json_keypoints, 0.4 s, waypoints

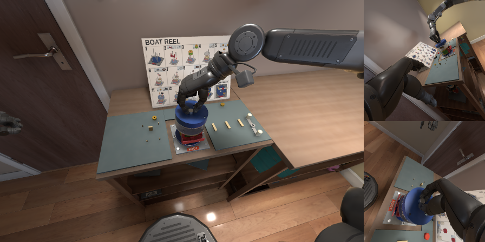R 449 -128 162, 1 -2 -100, 26 97 -1, 10, tips 15 35 125, 24 60 125, 7 59 125, -10 42 56, -22 42 51. L 388 345 186, 21 -45 -87, -37 78 -50, 96, tips 15 12 123, 21 -106 124, 4 -106 125, -13 -107 122, -28 -104 102. Base. Head -13 40. Camera 156 -18 460, 63 -17 -76, -22 -97 4
{"right": {"points": [447.0, -125.7, 282.4, 444.8, -142.0, 162.6, 452.4, -113.5, 162.3], "thumb": [15.0, 34.7, 124.6], "index": [23.7, 59.9, 125.1], "middle": [6.6, 58.7, 125.3], "ring": [-10.1, 42.4, 56.2], "little": [-21.7, 41.6, 51.0]}, "left": {"points": [362.8, 399.7, 289.7, 367.2, 390.6, 156.8, 409.6, 299.7, 215.0], "thumb": [15.1, 12.0, 123.1], "index": [21.1, -105.7, 124.2], "middle": [4.0, -106.2, 125.3], "ring": [-12.5, -106.9, 121.6], "little": [-28.1, -104.4, 102.2]}, "base": [0.0, 0.0, 0.000], "head": [-0.227, 0.697]}

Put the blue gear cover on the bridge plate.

{"right": {"points": [446.5, -125.5, 271.7, 446.3, -137.5, 151.8, 451.5, -118.2, 151.6], "thumb": [16.8, 49.6, 119.9], "index": [22.3, 52.9, 122.6], "middle": [6.2, 52.0, 122.3], "ring": [-10.5, 41.9, 56.6], "little": [-21.1, 40.8, 51.8]}, "left": {"points": [362.7, 399.7, 289.7, 367.1, 390.7, 156.8, 409.6, 299.8, 214.9]}, "head": [-0.230, 0.697]}
